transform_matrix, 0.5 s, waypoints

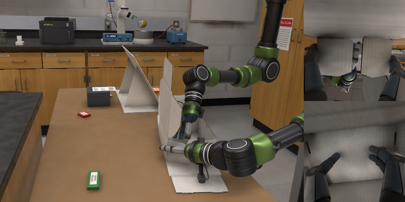R 469 -16 21, 24 -4 -97, -5 -100 3, 70, tips 0 -44 146, 12 43 146, -12 43 146. L 459 93 40, -1 -93 -37, 100 -3 6, 126, tips 0 91 136, 12 -87 140, -12 -93 136. Base. Camera 692 947 464, -12 -95 -29, -99 11 3
right matrix: 0.969 -0.048 0.243 0.469 -0.039 -0.998 -0.043 -0.016 0.245 0.032 -0.969 0.021; gripper: 0.070; thumb: 0.000 -0.044 0.146; index: 0.012 0.043 0.146; middle: -0.012 0.043 0.146
left matrix: 0.069 0.998 -0.007 0.459 0.368 -0.032 -0.929 0.093 -0.927 0.062 -0.369 0.040; gripper: 0.126; thumb: 0.000 0.091 0.136; index: 0.012 -0.087 0.140; middle: -0.012 -0.093 0.136
base: 0.000 0.000 0.000

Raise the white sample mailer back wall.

right matrix: 0.969 -0.045 0.241 0.468 -0.035 -0.998 -0.044 -0.016 0.243 0.035 -0.969 0.011; gripper: 0.077; thumb: 0.000 -0.050 0.146; middle: -0.012 0.044 0.148
left matrix: 0.070 0.997 -0.014 0.458 0.359 -0.038 -0.932 0.089 -0.931 0.060 -0.361 0.036; thumb: 0.000 0.098 0.131; index: 0.012 -0.087 0.141; middle: -0.014 -0.093 0.137
